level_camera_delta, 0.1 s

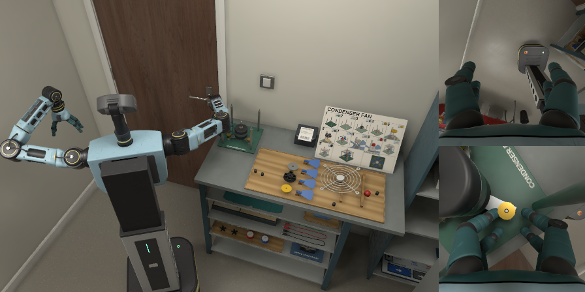R -11 1420 1611, 25 91 -34, -82 0 -58, 32, tips 18 -26 132, 19 22 131, -19 23 131, -19 -22 131. L -819 1144 1363, 0 100 0, 98 0 18, 112, tips 19 66 131, 19 -66 131, -19 -66 131, -19 66 131. Base. Camera 1457, -2 69 73, 100 4 0

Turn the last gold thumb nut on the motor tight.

R506500503500501500496t501504500i500500500m500500500r500500500 L501499498500500500500r500500500 B500500500
